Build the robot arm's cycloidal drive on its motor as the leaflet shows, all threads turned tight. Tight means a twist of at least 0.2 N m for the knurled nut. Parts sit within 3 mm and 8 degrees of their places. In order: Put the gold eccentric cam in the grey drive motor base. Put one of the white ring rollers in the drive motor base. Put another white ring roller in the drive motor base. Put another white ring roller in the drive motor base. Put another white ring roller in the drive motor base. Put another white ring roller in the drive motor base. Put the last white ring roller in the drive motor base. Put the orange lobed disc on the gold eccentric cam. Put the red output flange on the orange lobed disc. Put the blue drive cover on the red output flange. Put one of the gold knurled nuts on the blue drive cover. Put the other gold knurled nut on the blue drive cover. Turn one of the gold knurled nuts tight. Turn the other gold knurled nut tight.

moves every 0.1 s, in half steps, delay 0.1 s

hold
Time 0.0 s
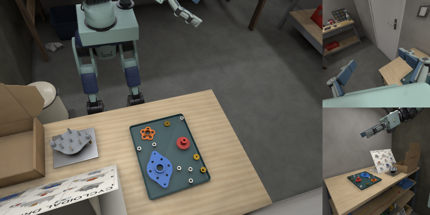C557 R537602408588546488490492401138e431535484

hold
Re491500495
hold
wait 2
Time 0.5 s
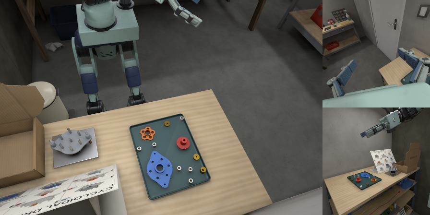C557 R537602408588546488491492401138e430535483

hold
B501502500
B502508500
B504515500
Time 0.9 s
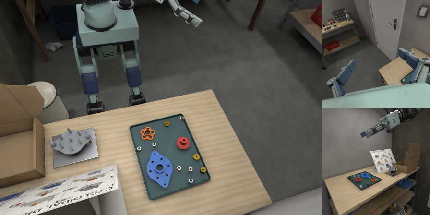C557 R538602408588545488490492401138e430535483

B507522500
B509527500
B509530500
B509532500
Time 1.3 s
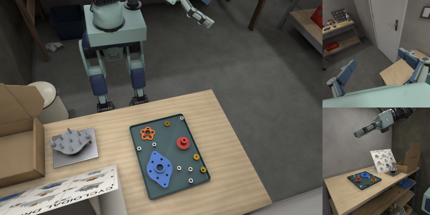C557 R548602408588546488490492401138e439535483

B510533500
B510533500
B509530500
B508525500
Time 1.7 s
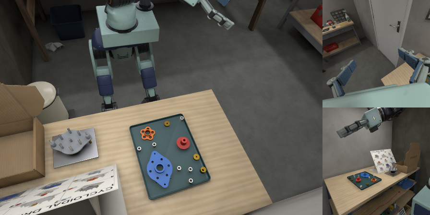C557 R563603408588546488490492401138e454535483

B506519500
B504513500
B502507500
hold
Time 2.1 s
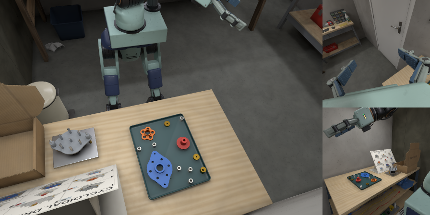C557 R572603408588546488490492401138e464535483

hold
hold
hold
hold
R500502500499500502500
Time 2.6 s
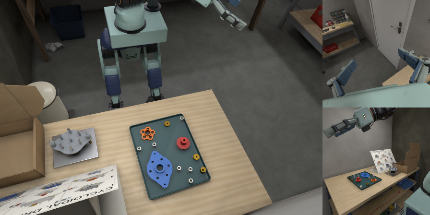C557 R571602408588546488490492401138e464535483

R500506500495496503500
R498512499488490508500
R498522496481486513500
R498530496473480516500
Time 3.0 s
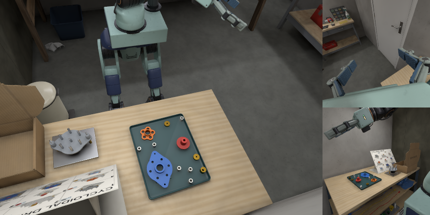C557 R571604408587548489494487401138e465535482

R495538496466472521500
R494546492461466524500
R489552488455460527500
R485558484450452531500
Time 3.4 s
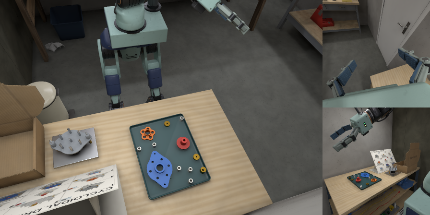C557 R570612406581558493518464408138e468534477

R481562479446444535500
R477566472443438536500
R470568464441432539500
R467566456439426540500
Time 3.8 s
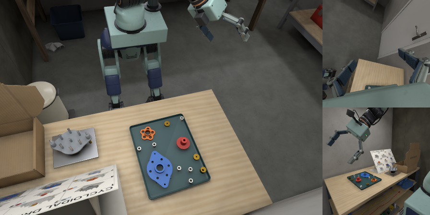C557 R566625402566575497562443446138e474533468

R465566449441418541500
R463564439444410544500
R462558431445408545500
R462552425447404547500e545512454
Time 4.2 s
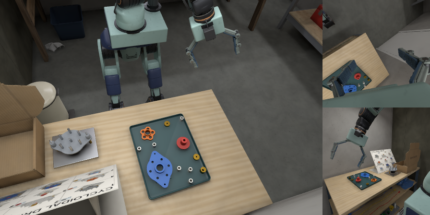C557 R559640391542590494589460520138e481534456

R466546420450402549500e548516459
R471540414454400550500
R475532410459400551500
R480526409462402554500
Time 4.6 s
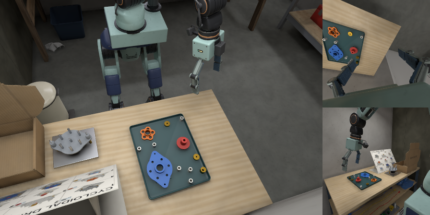C557 R552650373517597480553508585138e491538445

R489520411466406555500
R498514414472410555500
R504510416474414554500
R508506423476420553500
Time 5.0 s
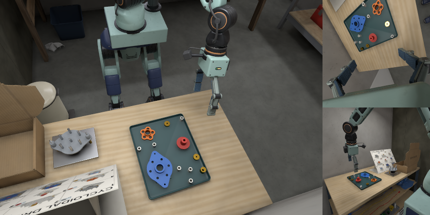C557 R549655354499593462474536589138e500543436

R513504430478424550500
R519502438481432547500
R521500444482442542500
R521500454486452538500
